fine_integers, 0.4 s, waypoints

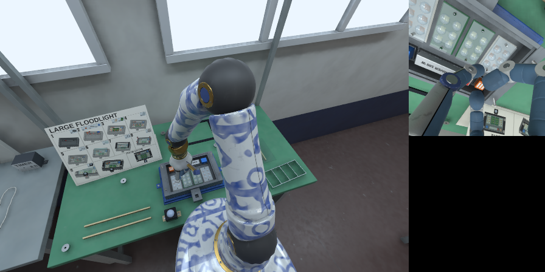R 396 111 907, 0 0 -100, 0 100 0, 8, tips 0 3 146, 14 8 112, -15 8 112. Base. Camera 14 129 1605, 61 -19 -77, -29 -96 0
39551,11101,90673,-37,31373,34,827,0,325,14617,1402,828,11239,-1466,836,11190,0,0,0

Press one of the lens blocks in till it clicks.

39557,11526,90650,1065,31522,111,982,0,-4,14693,1607,991,10792,-1627,947,10790,0,19,1
